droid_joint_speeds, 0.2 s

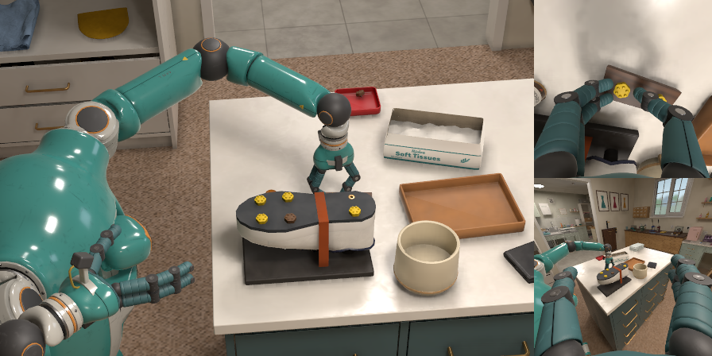R joints 39 62 53 131 -62 79 -78, 283 -250 450, 54 84 -7, 84 -54 1, 126, tips 0 -75 146, 12 74 147, -12 74 147. L joints 84 74 -77 84 -84 81 48, 518 378 31, 0 0 -100, 94 35 0, 27, tips 0 23 145, 12 -21 146, -12 -21 146. Torso joints 475. Base. Camera 603 -1137 1364, -12 75 -65, 99 12 -4

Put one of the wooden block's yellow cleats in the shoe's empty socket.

[0.00, 0.00, -0.01, 0.00, 0.00, 0.00, 0.00, 0.00, 0.000, 0.000, 0.000, 0.000, 0.000, 0.000, 0.000, 0.000, 0.000, 0.00, -0.01, 0.00, -0.01, 0.00, 0.00, -0.01, 0.78, 0.000, -0.005, 0.000, 0.000, 0.006, 0.003, 0.000, 0.009, 0.000, 0.000, 0.000, 0.000, 0.00]
